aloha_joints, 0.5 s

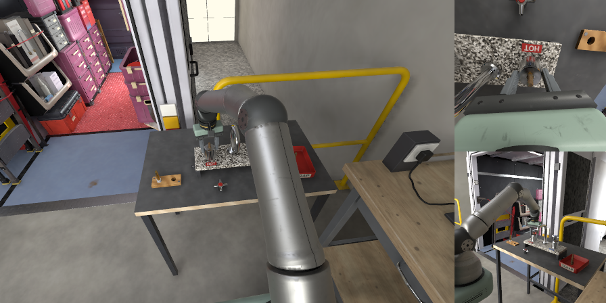R joints 0 52 18 68 -16 61 10, 682 114 111, 0 0 -100, -16 99 0, 50. Torso joints 540. Base. Head -8 44. Camera 14 138 735, 71 -10 -70, -15 -99 0
[-0.004, 0.913, 0.315, 1.194, -0.281, 1.072, 0.181, 0.45, 0.540, 0.000, 0.000, 0.000, -0.147, 0.770]

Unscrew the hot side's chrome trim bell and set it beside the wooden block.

[0.123, 0.965, 0.569, 1.188, -0.512, 1.127, -0.845, 0.36, 0.541, 0.000, 0.000, 0.000, -0.148, 0.770]
